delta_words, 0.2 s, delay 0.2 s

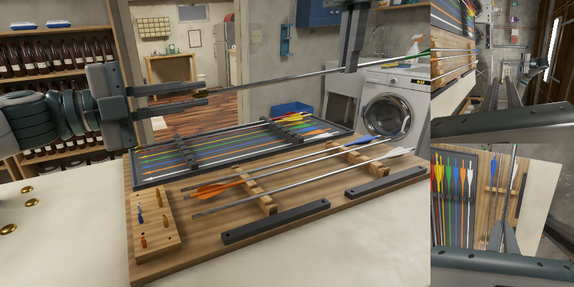R 279 88 540, 1 100 0, 35 -1 -94, 8. L -36 95 420, 94 0 35, -6 -98 17, 18. Base. Camera 373, -3 42 91, 100 7 0

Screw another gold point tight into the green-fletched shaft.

R right 0 tipaway 0 close 8 L left 1 tipnear 61 tipright 22 B500500500
